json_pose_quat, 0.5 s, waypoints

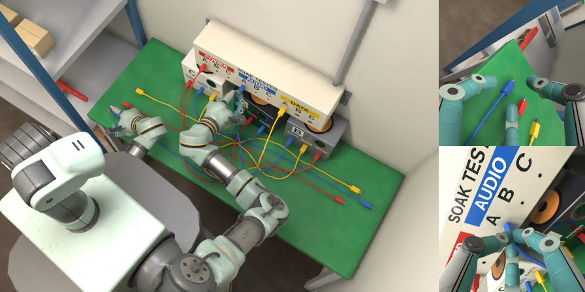R 565 70 220, 95 10 -29, -29 -4 -96, 0, tips 0 -4 145, 7 4 146, -9 7 148. L 313 406 45, -4 82 -58, -3 58 82, 44, tips 0 30 146, 26 -15 146, -26 -15 147. Base. Camera 60 -323 1372, 27 26 -93, 63 -77 -3
{"right": {"position": [0.565, 0.070, 0.220], "rotation": [0.442, -0.598, 0.536, -0.400], "gripper": 0.000, "thumb": [0.000, -0.004, 0.145], "index": [0.007, 0.004, 0.146], "middle": [-0.009, 0.007, 0.148]}, "left": {"position": [0.313, 0.406, 0.045], "rotation": [0.010, 0.022, -0.888, -0.460], "gripper": 0.044, "thumb": [0.000, 0.030, 0.146], "index": [0.026, -0.015, 0.146], "middle": [-0.026, -0.015, 0.147]}, "base": [0.000, 0.000, 0.000]}

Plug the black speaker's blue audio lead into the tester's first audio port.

{"right": {"position": [0.575, 0.071, 0.224], "rotation": [0.444, -0.594, 0.536, -0.404], "gripper": 0.032, "thumb": [0.000, 0.017, 0.130], "index": [-0.023, -0.013, 0.120], "middle": [0.025, -0.014, 0.119]}, "left": {"position": [0.314, 0.407, 0.044], "rotation": [0.007, 0.023, -0.887, -0.461], "thumb": [0.000, 0.031, 0.147], "index": [0.026, -0.015, 0.147], "middle": [-0.027, -0.016, 0.147]}}
